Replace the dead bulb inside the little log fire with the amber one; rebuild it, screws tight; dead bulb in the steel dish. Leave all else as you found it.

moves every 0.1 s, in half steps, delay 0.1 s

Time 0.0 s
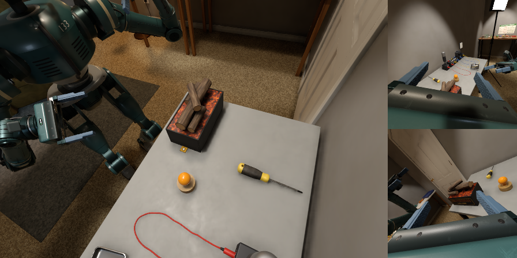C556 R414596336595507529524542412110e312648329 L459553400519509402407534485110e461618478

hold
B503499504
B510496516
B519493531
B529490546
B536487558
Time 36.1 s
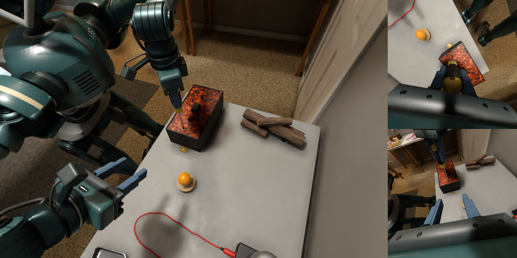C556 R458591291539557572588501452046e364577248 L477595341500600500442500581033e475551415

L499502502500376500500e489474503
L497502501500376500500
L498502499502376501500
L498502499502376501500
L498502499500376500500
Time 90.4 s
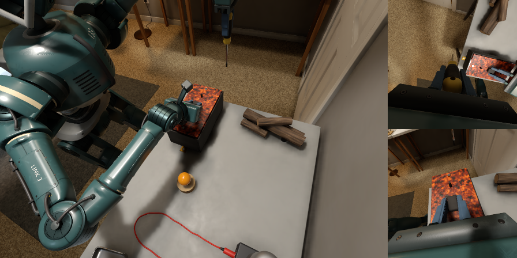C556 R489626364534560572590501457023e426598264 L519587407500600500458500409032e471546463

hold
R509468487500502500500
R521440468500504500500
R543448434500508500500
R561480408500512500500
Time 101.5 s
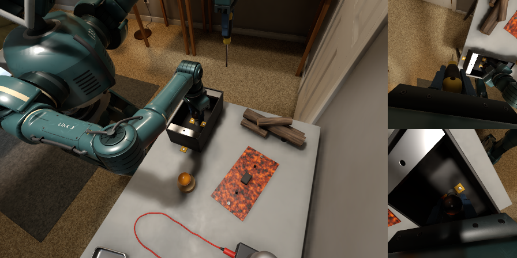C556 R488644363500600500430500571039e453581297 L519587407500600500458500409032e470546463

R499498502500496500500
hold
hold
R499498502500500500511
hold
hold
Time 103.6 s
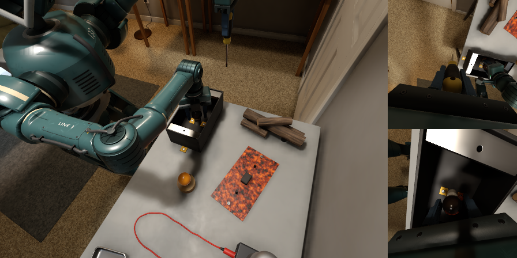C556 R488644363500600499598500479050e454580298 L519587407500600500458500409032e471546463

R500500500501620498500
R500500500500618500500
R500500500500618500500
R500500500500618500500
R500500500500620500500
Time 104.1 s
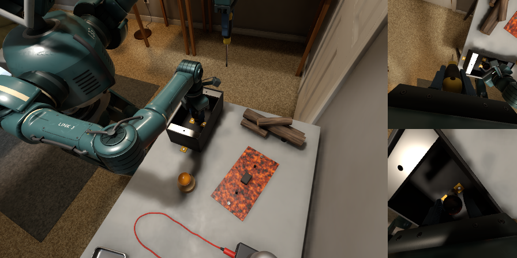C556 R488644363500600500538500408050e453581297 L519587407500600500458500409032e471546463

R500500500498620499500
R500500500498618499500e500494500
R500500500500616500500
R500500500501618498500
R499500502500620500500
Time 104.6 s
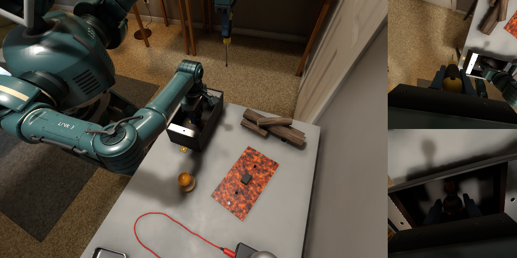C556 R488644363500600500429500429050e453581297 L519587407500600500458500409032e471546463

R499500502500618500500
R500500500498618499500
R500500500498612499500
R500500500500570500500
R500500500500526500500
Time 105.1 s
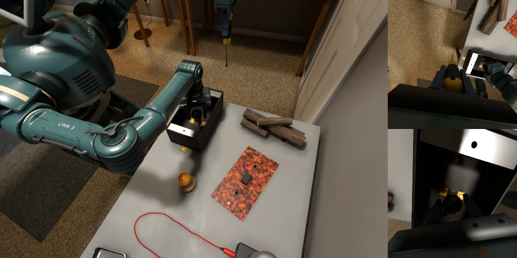C556 R488644363500600500400500505050e453581297 L519587407500600500458500409032e471546463

R500500500500504500500
hold
R500500500500500500487
hold
hold
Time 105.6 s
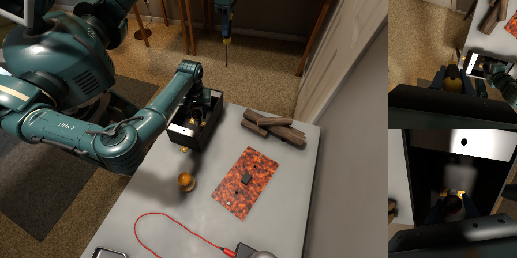C556 R488644363500600500400500508040e453581297 L519587407500600500458500409032e471546463

hold
R500500500500492500500
R500498500500452500500
R500498500500408500500
R500498500500386500500
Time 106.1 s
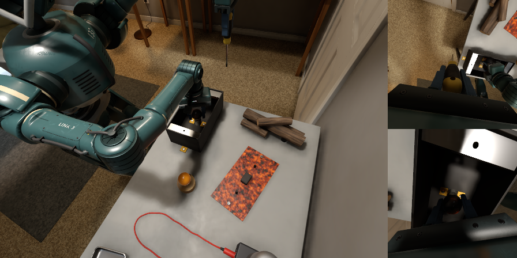C556 R488644363500600500403500475039e453581297 L519587407500600500458500409032e471546463

R500498500502382501500
R500498500502382501500
R500498500500382500500
R502498501500380500500
R502498501500380500500
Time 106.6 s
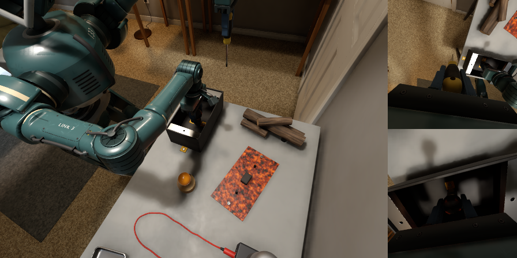C556 R487644363500600500487500401039e453581297 L519587407500600500458500409032e471546463

R502498501500384500500
R502498501500382500500
R502498501500382500500
R501498503500382500500
R501498503500382500500
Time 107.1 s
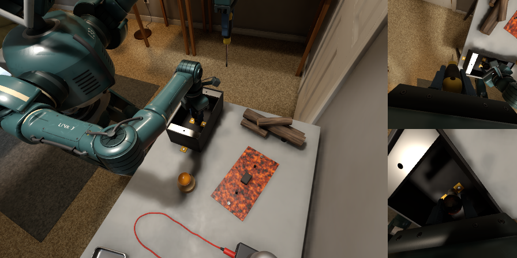C556 R487644363500600499574500433039e453581297 L519587407500600500458500409032e471546463

R501498503502382501500
R501498503501382503500
R500498504499380502500e503490504
R500500504500382500500
R500500504502380501500
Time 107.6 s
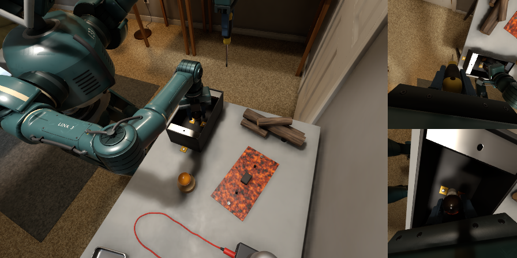C556 R488644363501600499590500543039e453580297 L519587407500600500458500409032e471546463

R498500504502382501500
R498500504501382503500
R498500504501382503500
R498498504501380503500
R498498504500382500500
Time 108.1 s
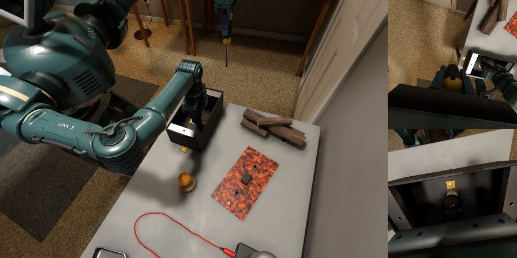C556 R488644363500600500515500599039e453581297 L519587407500600500458500409032e470546463

R499498502500382500500
R497498501501382503500
R497498501499390502500
R497500501500430500500
R497500501500472500500
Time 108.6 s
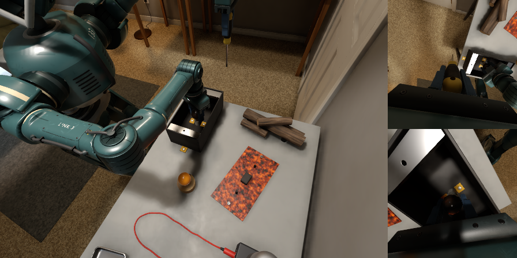C556 R488644363500600500430500571039e453581297 L519587407500600500458500409032e471546463

hold
hold
R497500501500502500511
hold
hold
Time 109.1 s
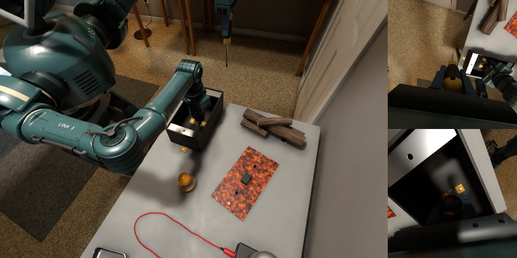C556 R487643364500600500428500570050e453581297 L519587407500600500458500409032e471546463

R501500498
R501500498500508500500
R501500498500548500500
R500500500500592500500
R500500500500614500500
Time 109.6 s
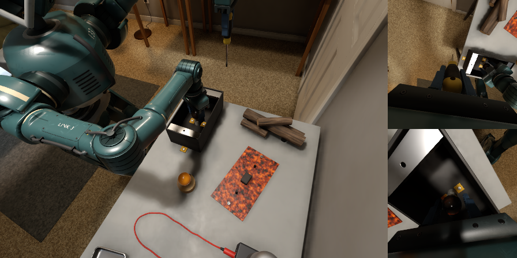C556 R488643363500600500455500589050e453581297 L519587407500600500458500409032e471546463

R500500500500616500500e501492498
R500500500500616500500
R500500500501618498500
R500500500501618498500
R500500500500618500500
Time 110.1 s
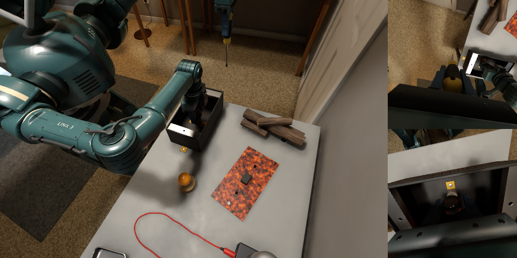C556 R488643363501600500565499576050e453580297 L519587407500600500458500409032e471546463

R500500500500618500500
R500500500500618500500
R500500500500620500500
R500500500500620500500
R499500502498616499500
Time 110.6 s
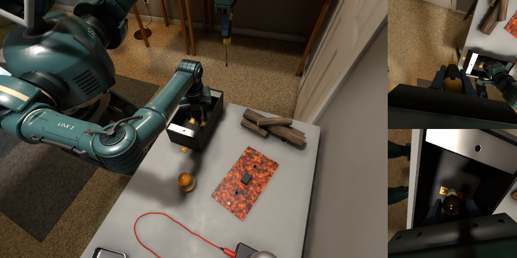C556 R488644363500600500599500489050e453581297 L519587407500600500458500409032e471546463

R500500500498618499500
R500500500501618498500
R500500500501618498500
R500500500500618500500
R500500500500618500500e503494504
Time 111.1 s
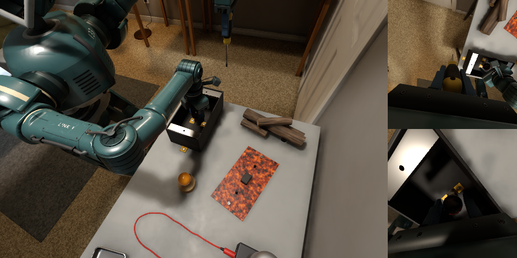C556 R488644363500600500538500408050e453581297 L519587407500600500458500409032e471546463

R500500500498618499500
R500498500498618499500
R500500500500620500500
R500500500501620498500
R500500500500618500500
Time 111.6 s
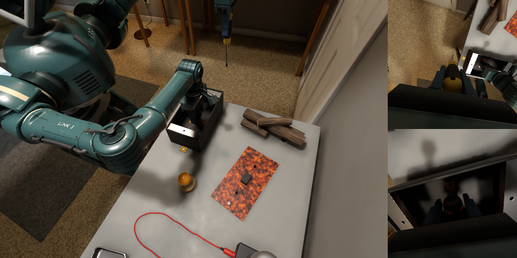C556 R488643363500600500437500423050e453580297 L519587407500600500458500409032e471546463

R500500500500618500500
R500500500500618500500
R500500500498612499500
R500500500500572500500
hold
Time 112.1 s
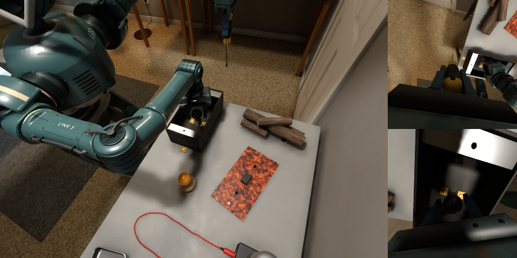C556 R488643363500600500400500506050e453581297 L519587407500600500458500409032e471546463

R498500499500504500500
hold
hold
R500500500500500500487
hold
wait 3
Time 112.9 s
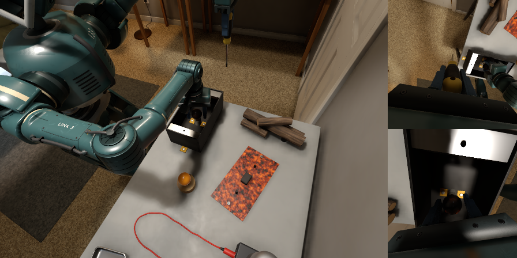C556 R488643363500600500400500508046e453581297 L519587407500600500458500409032e471546463

hold
R500500500500492500500
R500500500500452500500
R500500500500408500500
R500500500500386500500
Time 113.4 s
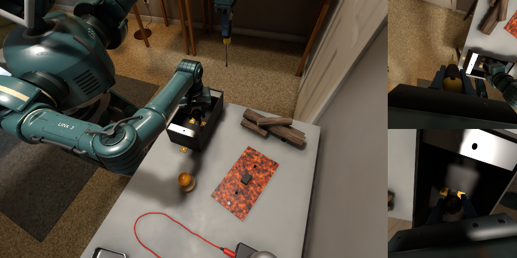C556 R488643363500600500403500475039e453581297 L519587407500600500458500409032e471546463

R500500500500382500500
R500500500500380500500
R500500500499382502500
R500500500499382502500
R500500500502382501500
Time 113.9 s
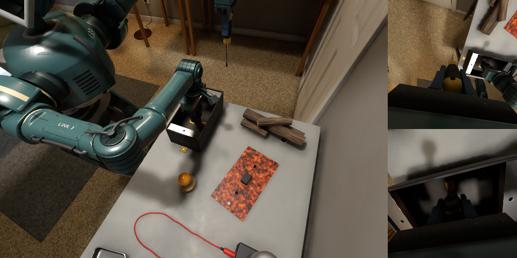C556 R488643363500600500486500401039e453581297 L519587407500600500458500409032e471546463

R502500501502380501500
R501500503500382500500
R501500503500382500500e502492501
R501500503500382500500
R501500503500382500500
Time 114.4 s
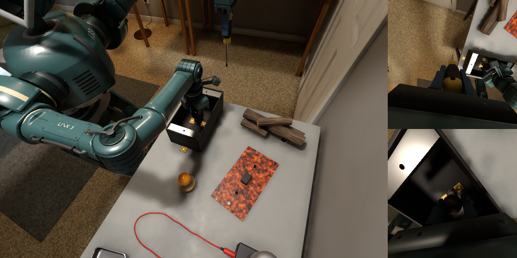C556 R488643363500600499581499441039e453580297 L519587407500600500458500409032e471546463

R501500503502380501500
R501500503501382503500
R499500502499382502500
R499498502500380500500
R499498502502380501500
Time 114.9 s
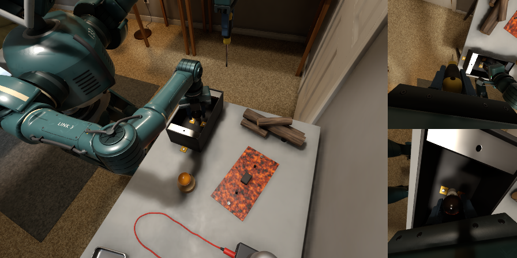C556 R488643363501600500590500543039e453580297 L519587407500600500458500409032e471546463

R499498502501382503500
R499498502499380502500
R499498502500382500500
R499500502502382501500
R499500502501382503500
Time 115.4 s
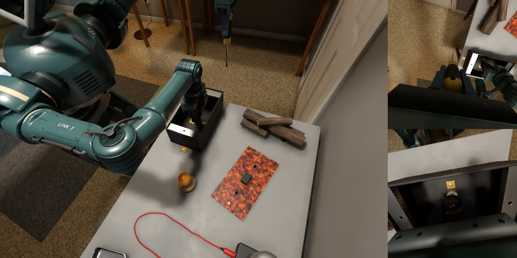C556 R488643363501600500516499599039e453581297 L519587407500600500458500409032e471546463

R499500502499382502500
R499498502500380500500
R499498502500388500500
R500500500500430500500
R500500500
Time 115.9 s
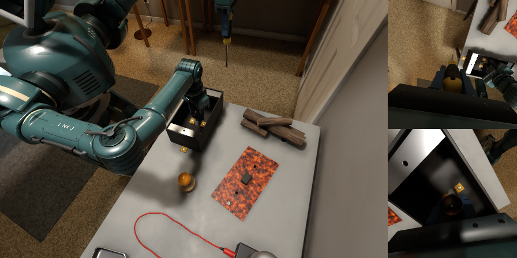C556 R488643363500600500428500570039e453581297 L519587407500600500458500409032e471546463

R500500500500496500500
hold
hold
R500462500
R500424500
R500406500
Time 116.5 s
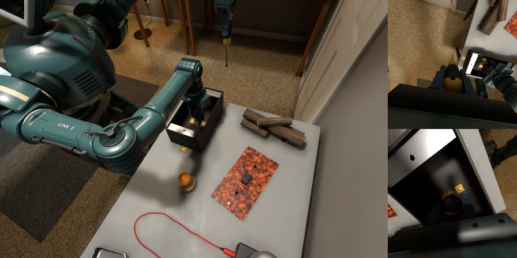C556 R488638363500600500428500570039e453577297 L519587407500600500458500409032e471546463

R499410497502502501500
R492414485503512499500e487452482
R483426467506524497500e474456455
R465458437511544492500e454478415
R452494410516564490500
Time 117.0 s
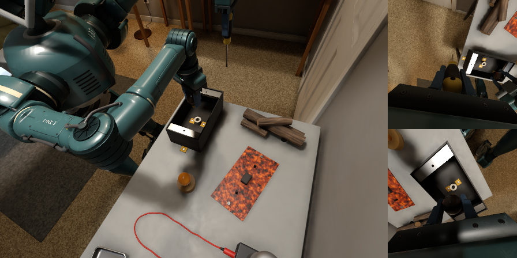C556 R485616359503600504437499578039e448567287 L519587407500600500458500409032e471546463

R446512395522574491500
R446514395524574492500
R445514397526572493500
R445514397529572497500
R446512395531572500500
